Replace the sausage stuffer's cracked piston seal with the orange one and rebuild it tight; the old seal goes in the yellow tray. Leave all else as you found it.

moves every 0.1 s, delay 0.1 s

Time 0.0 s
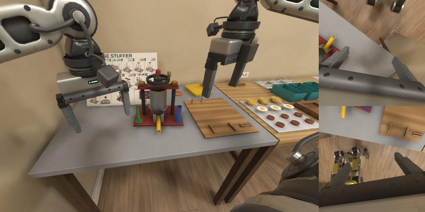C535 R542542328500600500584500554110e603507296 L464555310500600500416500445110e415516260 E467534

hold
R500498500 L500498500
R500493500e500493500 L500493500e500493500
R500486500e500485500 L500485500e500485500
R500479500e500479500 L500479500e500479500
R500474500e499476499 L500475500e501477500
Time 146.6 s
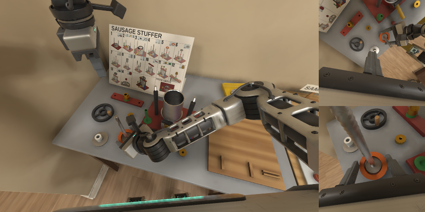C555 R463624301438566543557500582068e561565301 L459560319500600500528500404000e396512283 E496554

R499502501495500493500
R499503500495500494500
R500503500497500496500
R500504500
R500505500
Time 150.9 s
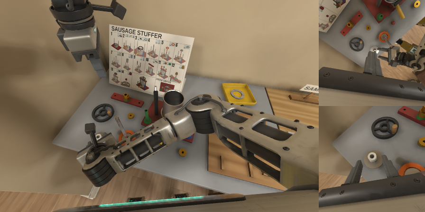C555 R439620295453566559579500562050e528569293 L459560318500600500528500404000e396512283 E496554

R491517512
R490519512
R492515510
R495510507
R498505503
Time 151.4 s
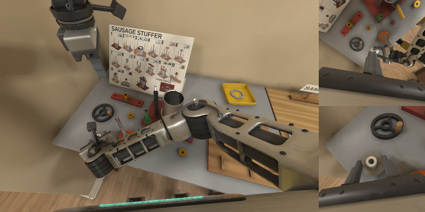C555 R434628301454566559579500562050e526571290 L459560318500600500528500404000e396512283 E496554

R500502501500500500460
R500500500500500500460
R500500500500500500460
hold
R500499500
R500494500
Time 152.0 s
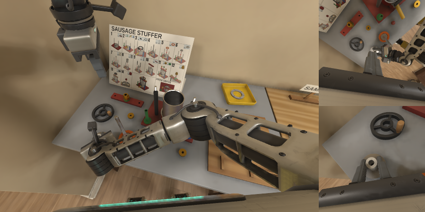C555 R434629302454566559579500562027e525572290 L459560318500600500528500404000e396512283 E496554

R500487500e499493506
R500477500e500488509
R499467499501499500500e502485512
R500454500501496500500e505479516
R501444500500494500500e508473520
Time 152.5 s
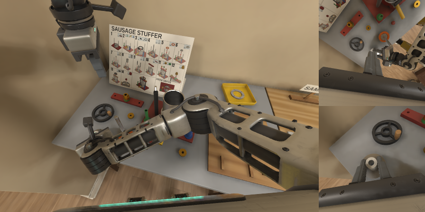C555 R434617301453566558578500563027e526564295 L459560318500600500528500404000e396512283 E496554

R503438500500493500500e511469521
R506437499500492500500e512469519
R511442499500491500500e517471518
R517451499500492500500e522475516
R526464500500493500500e530481514
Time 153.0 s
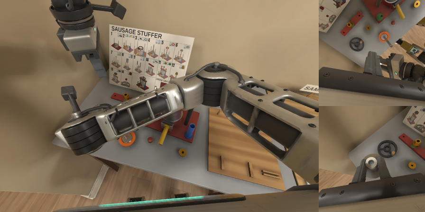C555 R437589301446566551569500573027e532552304 L459560318500600500528500404000e396512283 E496554

R535475500500494500500e538486512
R543481500500494500500e547488510
R546484500500494500500e551490506
R538494500500496500500e542497501
R526507500500498500500e530503498
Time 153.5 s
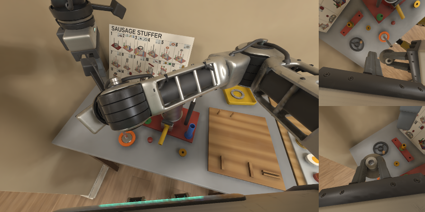C555 R456574301440566544559500581027e553543310 L459560318500600500528500404000e396512283 E496554

R512516500500499500500
R504516500500499500500
R501510501
hold
R500500500
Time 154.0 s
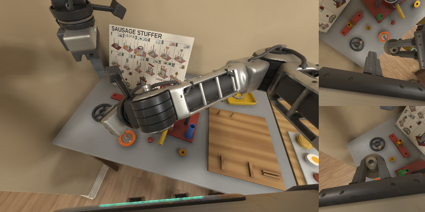C555 R463580301438566543557500582027e562547308 L459560318500600500528500404000e396512283 E496554

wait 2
R500502500
R500504500
R500504500
R500504500
R500505500
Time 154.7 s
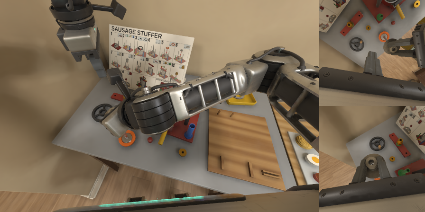C555 R463581301439566543557500582027e562548308 L459560318500600500528500404000e396512283 E496554

R500505500
R500504499
R500503499
R500502500
hold
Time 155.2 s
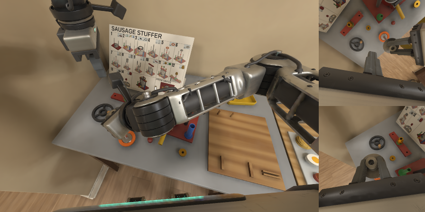C555 R463584301439566543557500582027e562549308 L459560318500600500528500404000e396512283 E496554

hold
hold
R500504500
R500509500
R501514500
R501516500
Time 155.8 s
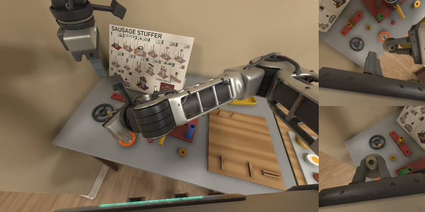C555 R463587301438566543557500582027e563552307 L459560318500600500528500404000e396512283 E496554

R500523499e502511496
R500530499e502515494
R500535500e502518492
R501536500e503519491
R501536500e502518491
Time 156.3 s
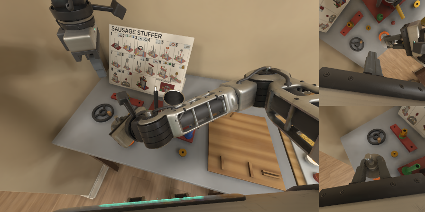C555 R463600301439566543557500582027e564558304 L459560318500600500528500404000e396512283 E496554

R500536500e501519490
R500534500e501518490
R500531499e500515491
R501523499
R500514499
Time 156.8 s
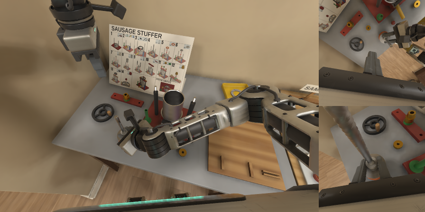C555 R463619301439566543557500582027e564568299 L459560318500600500528500404000e396512283 E496554

R500509500
R500507500
R500504500
hold
hold
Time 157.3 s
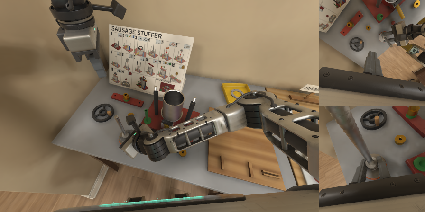C555 R463624301438566543557500582027e564570297 L459560318500600500528500404000e396512283 E496554

R500500500
hold
hold
hold
R500500500500500500515
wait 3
R500499500
R500496501
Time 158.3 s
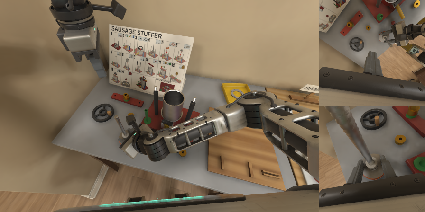C555 R463624301438566543557500582042e564570297 L459560318500600500528500404000e396512283 E496554

R499493501
R499492501
R499493501
R499496501
hold
